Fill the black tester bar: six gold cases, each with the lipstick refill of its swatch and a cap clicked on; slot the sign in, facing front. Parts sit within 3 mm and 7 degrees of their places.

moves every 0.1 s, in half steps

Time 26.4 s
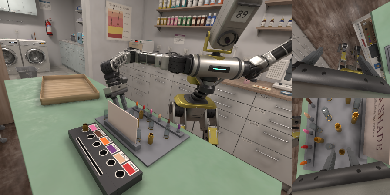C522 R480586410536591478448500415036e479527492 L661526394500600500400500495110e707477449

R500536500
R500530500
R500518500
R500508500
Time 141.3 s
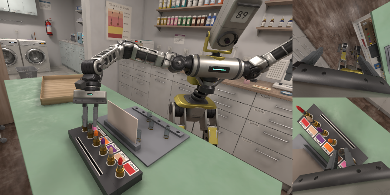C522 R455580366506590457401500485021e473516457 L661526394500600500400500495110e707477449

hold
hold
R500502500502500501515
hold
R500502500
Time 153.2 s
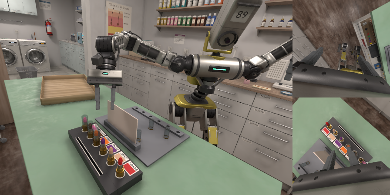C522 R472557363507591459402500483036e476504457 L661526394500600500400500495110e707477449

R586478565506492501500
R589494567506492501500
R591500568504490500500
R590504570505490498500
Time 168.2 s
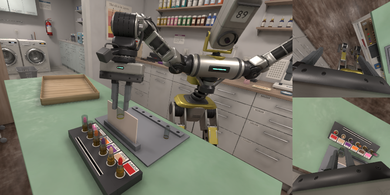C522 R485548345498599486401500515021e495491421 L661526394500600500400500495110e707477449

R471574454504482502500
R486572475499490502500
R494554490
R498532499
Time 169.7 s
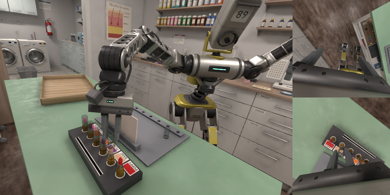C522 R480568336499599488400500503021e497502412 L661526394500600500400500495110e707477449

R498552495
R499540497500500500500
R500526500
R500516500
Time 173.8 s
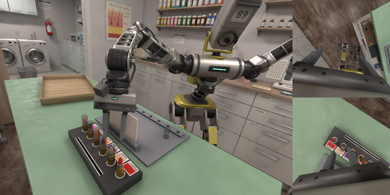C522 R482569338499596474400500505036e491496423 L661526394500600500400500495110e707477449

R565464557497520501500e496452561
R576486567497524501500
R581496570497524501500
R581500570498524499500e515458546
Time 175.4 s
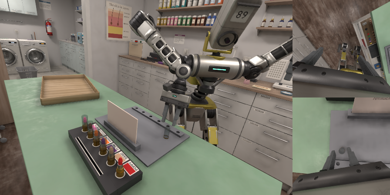C522 R530580382482594471415500552036e493486432 L661526394500600500400500495110e707477449

R498510499e500502496
hold
hold
hold
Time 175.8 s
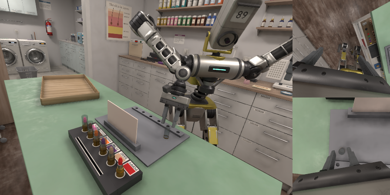C522 R530582381482594471415500552036e493486431 L661526394500600500400500495110e707477449

R500518500
R498534499
R498538499
R500530500
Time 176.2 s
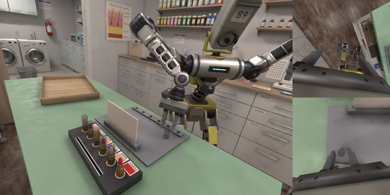C522 R530588381482594471415499553036e494489427 L661526394500600500400500495110e707477449

R500518500
R500510500
hold
hold
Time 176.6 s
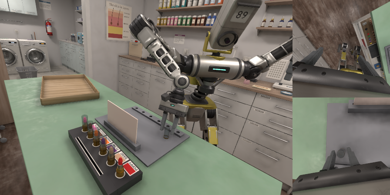C522 R530590381482594471415500553036e494490425 L661526394500600500400500495110e707477449

hold
R500500500500500500464
hold
hold
hold
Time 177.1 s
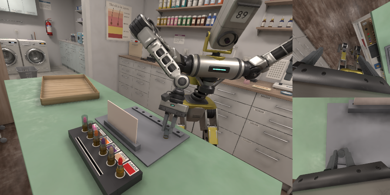C522 R530590381482594471415500553021e494490425 L661526394500600500400500495110e707477449

R498486499
R497462496
R489440486501500498500
R472428466
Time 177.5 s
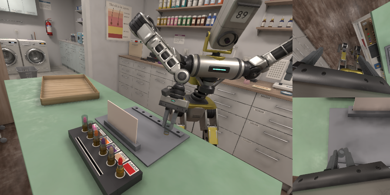C522 R529583380482594471415500552021e493487431 L661526394500600500400500495110e707477449

R456432444504500497500
R446444430505500498500
R441460421506500496500
R436472418
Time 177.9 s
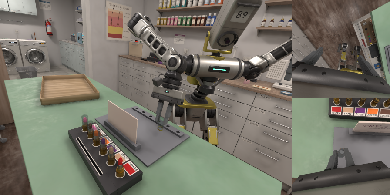C522 R520571368484595474415500553021e490488434 L661526394500600500400500495110e707477449

R435476416504500497500
R435478416505500498500
R435478416504500497500
R433478415504500497500
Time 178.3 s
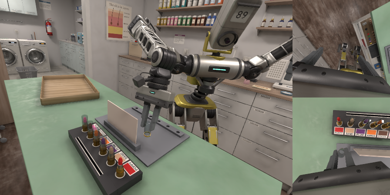C522 R504566348487597479415500553021e492491426 L661526394500600500400500495110e707477449

R435478416504500497500
R437482417504500497500
R443492427503500499500
R456504444503500499500
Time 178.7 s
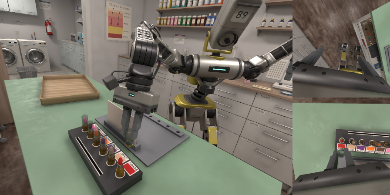C522 R491562331489598482415500553021e499498412 L661526394500600500400500495110e707477449

R472512466
R488518485
R497516496
R499512502
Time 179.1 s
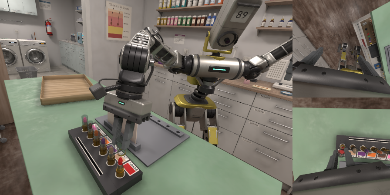C522 R488566326489598483415500553021e502502407 L661526394500600500400500495110e707477449

R499506502
hold
hold
hold
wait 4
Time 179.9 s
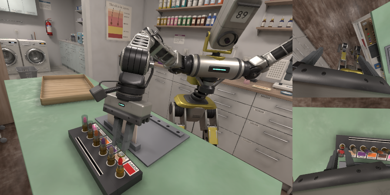C522 R488566327489598483415500553021e502503407 L661526394500600500400500495110e707477449

R499526497
R497548496
R497552496
R498538499
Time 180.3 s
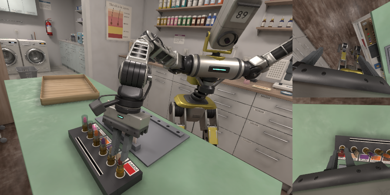C522 R488575326489598483415500553021e502506406 L661526394500600500400500495110e707477449

R500524500
R500514500
R501506503
R504502506
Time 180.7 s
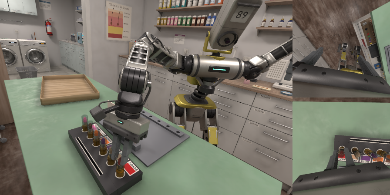C522 R488578326489598483415500553021e501507406 L661526394500600500400500495110e707477449

R504498506
R503498504
hold
R501504503500500500500
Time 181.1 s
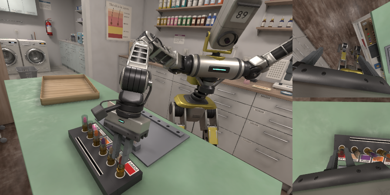C522 R488577327489598482415500553021e501506406 L661526394500600500400500495110e707477449

R501508503494500504500
R501512503489500508500
R501512503487500509500
R502510501487500509500e484492519
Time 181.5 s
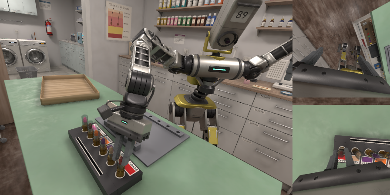C522 R488579327484595475415500553021e499504409 L661526394500600500400500495110e707477449

R502508501491500504500e489496512
hold
hold
hold
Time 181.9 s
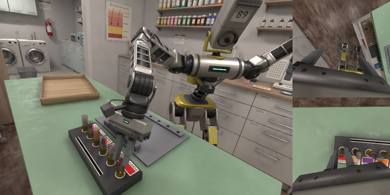C522 R488580327482594470415500553021e497503411 L661526394500600500400500495110e707477449

R500512500
R500518500
R498524499
R498528499
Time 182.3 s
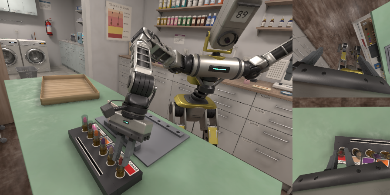C522 R488580327482594470415500553021e498503410 L661526395500600500400500495110e707477449

hold
hold
R499516502
R500506504
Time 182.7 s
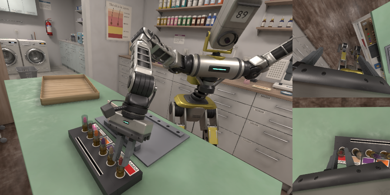C522 R488580327481594470415500553021e498503410 L661526395500600500400500495110e707477449

R500504504
hold
R501504503
hold
R501504503503500499515
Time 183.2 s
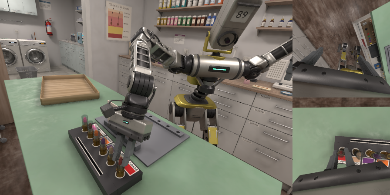C522 R488580327482594470415501553021e497503411 L661526394500600500400500495110e707477449

hold
hold
hold
R500494500
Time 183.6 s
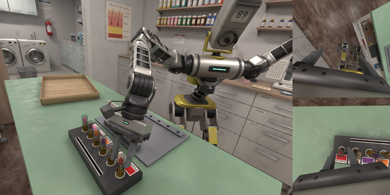C522 R488580327482594471415500553036e497503411 L661526394500600500400500495110e707477449

R500474500
R501448503500496500500
R501426516497484501500
R499418533496472503500
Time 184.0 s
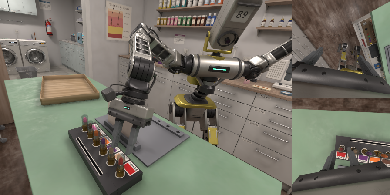C522 R488568330484594468411500546036e496499415 L661526394500600500400500495110e707477449

R495432549494458504500
R496454561492448503500e436510591
R497474563492444503500e434536596
R499484564493444501500
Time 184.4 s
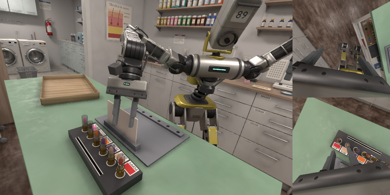C522 R488559341494591460401500515036e483500434 L661526394500600500400500495110e707477449

R500490567491442500500
R500490567491442500490
R502492568492442498500
R502492568493442496500
